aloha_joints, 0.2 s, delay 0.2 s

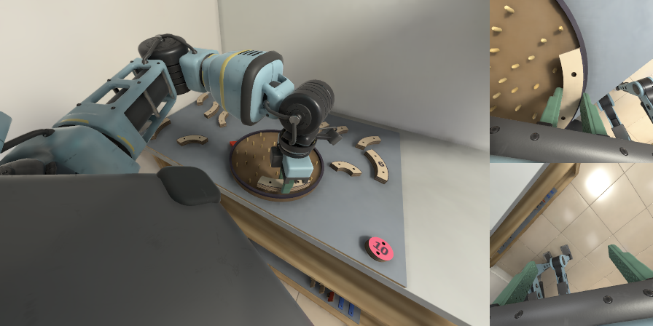R joints 155 74 -92 129 -67 104 -113, 376 -327 181, 0 0 -100, -17 -99 0, 110. L joints 138 49 -98 124 -83 86 37, 438 196 66, 1 0 -100, -60 -80 0, 28. Torso joints 267. Base. Head 52 47. Camera 205 63 407, 42 54 -73, 79 -62 0
[2.403, 0.855, -1.713, 2.162, -1.453, 1.504, 0.646, 0.25, 2.699, 1.283, -1.614, 2.245, -1.175, 1.819, -1.964, 1.00, 0.267, 0.000, 0.000, 0.000, 0.908, 0.819]

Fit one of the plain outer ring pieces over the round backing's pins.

[2.366, 0.855, -1.730, 2.164, -1.498, 1.480, 0.649, 0.23, 2.698, 1.281, -1.614, 2.243, -1.175, 1.819, -1.963, 1.00, 0.267, 0.000, 0.000, 0.000, 0.907, 0.819]
